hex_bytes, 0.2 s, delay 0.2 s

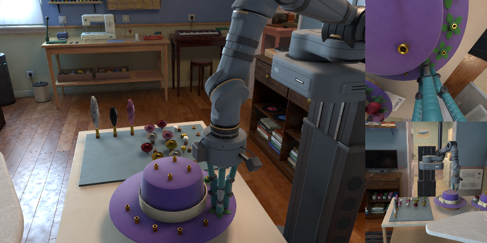R 94 495 606, 1 100 0, 15 0 99, 18. Camera 1336, 0 41 91, 100 0 0

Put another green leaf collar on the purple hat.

8008007F37FD7FB7E8C60
